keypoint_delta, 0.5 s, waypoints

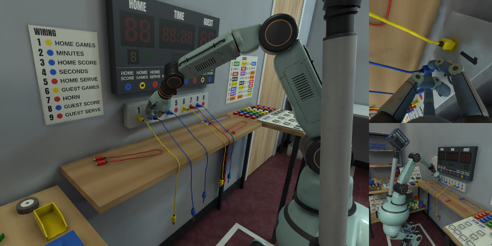R -125 271 884, -36 78 50, -46 -62 63, 20, tips 0 28 102, 11 -3 143, -15 2 146. Base. Camera 1262, 1 32 95, 100 -5 0

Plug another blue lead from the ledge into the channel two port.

R499500502492492510506509491t500500500i491502496m511500496 B500500500
